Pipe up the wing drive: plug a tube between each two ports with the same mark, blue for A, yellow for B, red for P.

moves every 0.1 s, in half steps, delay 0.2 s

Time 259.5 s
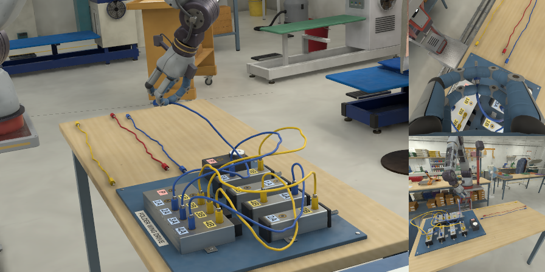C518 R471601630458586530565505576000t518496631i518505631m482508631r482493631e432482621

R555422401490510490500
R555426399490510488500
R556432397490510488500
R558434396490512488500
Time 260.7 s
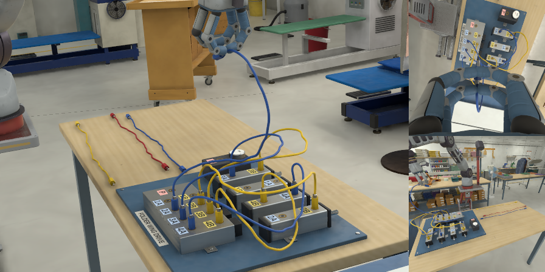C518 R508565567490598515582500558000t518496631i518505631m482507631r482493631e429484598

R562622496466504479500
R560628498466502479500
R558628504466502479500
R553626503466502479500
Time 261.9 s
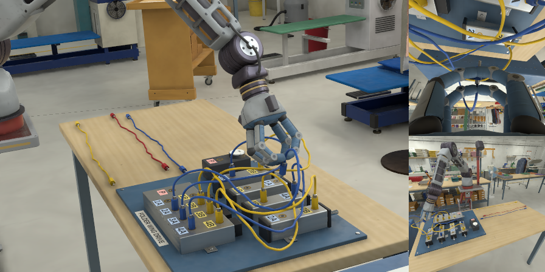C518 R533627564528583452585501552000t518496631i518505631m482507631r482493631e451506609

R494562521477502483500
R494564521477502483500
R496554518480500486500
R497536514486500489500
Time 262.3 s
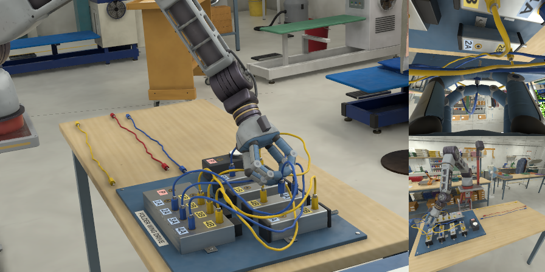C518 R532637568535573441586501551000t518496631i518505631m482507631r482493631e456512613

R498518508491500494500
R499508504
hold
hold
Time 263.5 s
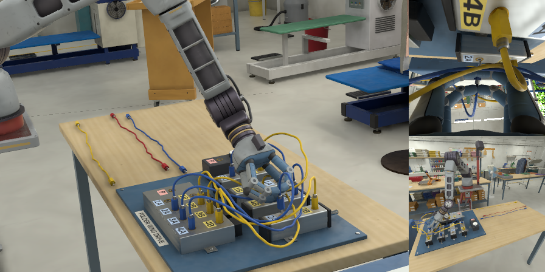C518 R531646567539565435586500551000t518496631i518505631m482507631r482493631e461522615

R500510500
R500506502
hold
R500504502
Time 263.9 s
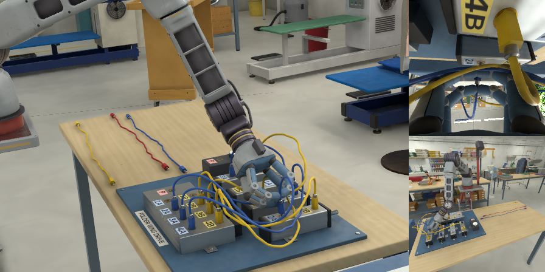C518 R531648566539565435586500551000t518496631i518505631m482507631r482493631e461524614

hold
hold
R507508507481500512500
R509512514467500524500
R507522514471500521500
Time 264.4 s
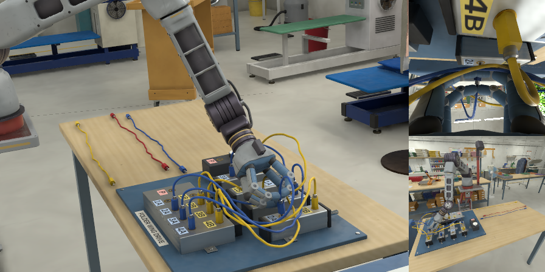C518 R531648566538565434586501551000t518496631i518504631m482507631r482493631e461524614

R499528504
R498532500
R498536500
R499532496
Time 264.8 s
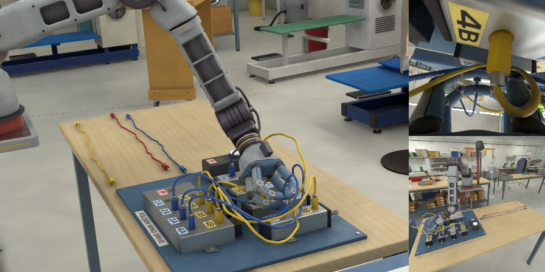C518 R533650568532558425585518549000t518496631i518504631m482507630r482492631e465532620

R499524494m500466467r500536466
R499512496
R496500499t500523479i500465465m500467470r500535469
R496496501t500521481i500467469m500469473r500532472
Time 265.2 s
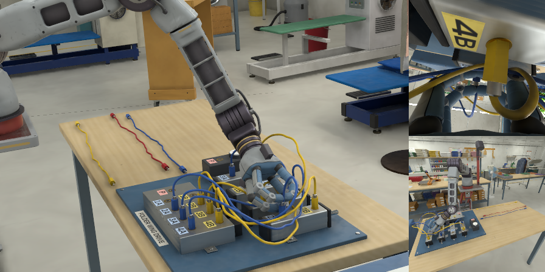C518 R533651568532558425585517549000t518496631i518504631m482507630r482492630e465534620

R498496500t500521482i500468470m500469473r500532472
Rt500521481i500467469m500469471r500532471
Ri500467468m500468471r500532470
Rt500522480m500468470r500533469
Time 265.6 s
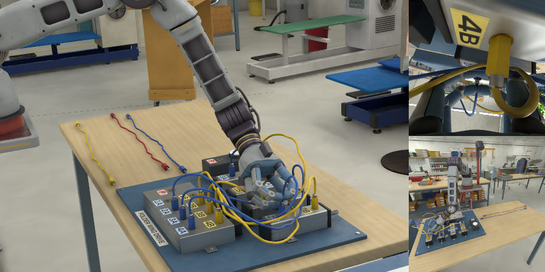C518 R532650568531558425585518549000t518496631i518504632m482507631r482492631e465532620

Ri500466467m500467469
hold
Rt500514487i500476478m500476480r500524479
R500502500t500496497i500499493m500498494r500503493
R500504500t500483501i500517499m500515499r500486499
R500502502t500482503i500521500m500518500r500483500
R491486513t500486503i500522502m500518502r500483502
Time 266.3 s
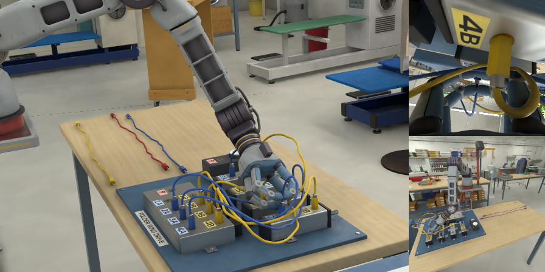C518 R532650568531558425585518549000t518493629i518505629m482508629r482492629e465532620

R480470529t500494500i500516501m500508501r500492501
R468452545i500511500m500501500r500498500
R460438557t500500499i500506500m500499500
R449426569t500500499i500502500
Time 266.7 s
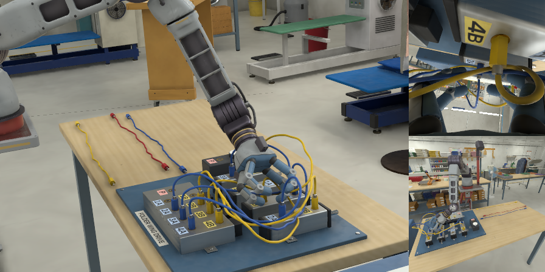C518 R530646572532558425585518550036t518476632i518528630m482525630r482475631e464529621

R444420576i500499500
R440416582t500503499m500497499r500503499
R440414584t500507498i500491498m500491497r500509497
R438414585t500511495i500485494m500485493r500515493
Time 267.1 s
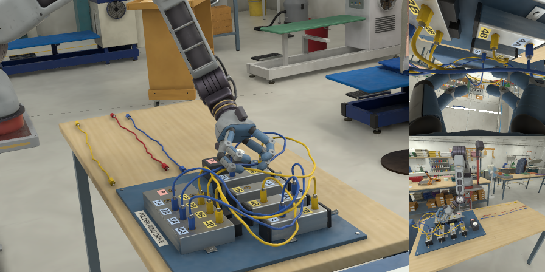C518 R519631586532558425585518550039t518476630i518531630m482524630r482476630e457513630

R438414583t500510496i500483494m500485493r500515493
R441418580t500493502i500500502m500508503r500492503
R446424575i500506505m500513506r500487506
R454436564
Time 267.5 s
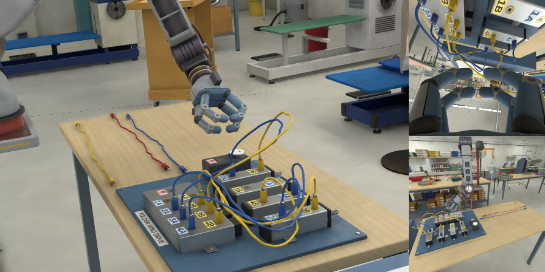C518 R505611606532558425585518550016t518485627i518517626m482511625r482488625e441492644

R465446552t500497501
R476462536
R483476523
R491488513
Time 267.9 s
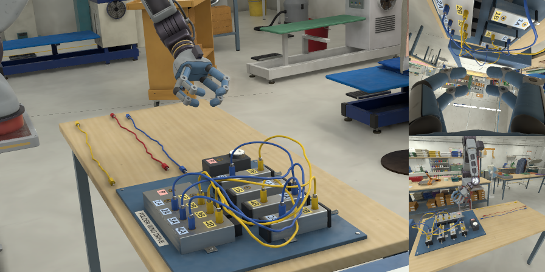C518 R498601616532558425585518550032t518476630i518524630m482523630r482476630e432484649

hold
hold
hold
hold
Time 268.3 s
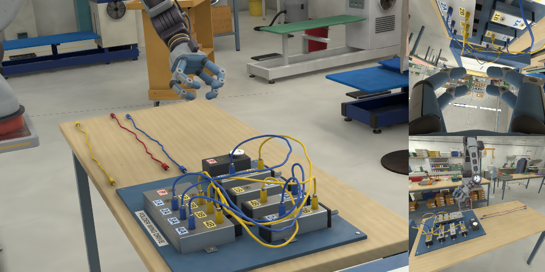C518 R496598619532558425585518550032t518476630i518524630m482524630r482476631e428482650

hold
R492482509
R483462521499498504500
R461450539495490515500
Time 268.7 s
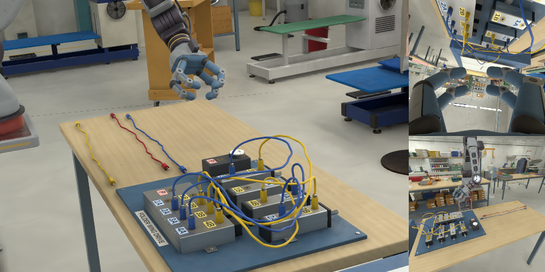C518 R496598619531558425585518550032t518476630i518524630m482524630r482476631e429482650

R445462550490480529500
R428502551483468543500
R426544542480458555500
R425566538479454563500
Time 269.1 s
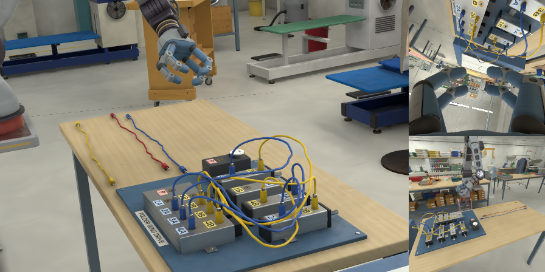C518 R485591628531559425572536559032t518476630i518524630m482524630r482476631e418475653

R425564538479452563500
R429564538479452563500
R431562537479452563500
R433556537479450563500
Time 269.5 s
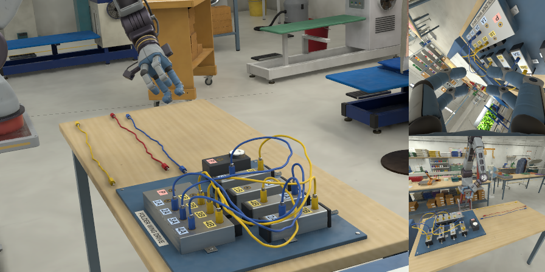C518 R472603635530560426533566568032t518476630i518524630m482524630r482476631e419478660

R433552539479450561500
R435548538479450561500
R437544538481450561500
R439542539481450561500
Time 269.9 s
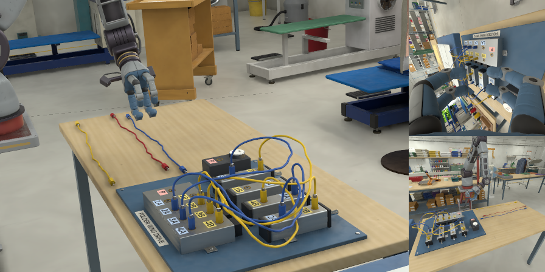C518 R458614643530562427477578558032t518476630i518524630m482524630r482476631e419483671

R443540539482452560500
R447546538482454556500
R450552537483456552500
R454560535484458548500
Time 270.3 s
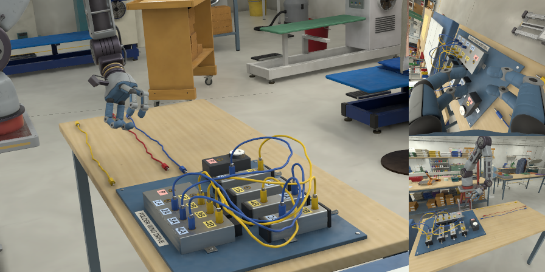C518 R446623651528565429430564531032t518476630i518524630m482524630r482476631e417489683

R459562532486460546500
R463566531487464542500
R465568530490466539500
R468568528491470535500
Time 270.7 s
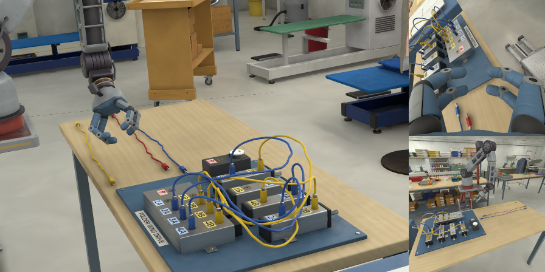C518 R436635659527566430408538500032t518476630i518524630m482524630r482476631e415498695

R472566525492472531500
R475564523492474529500
R475560521492474527500
R480546518494480521500
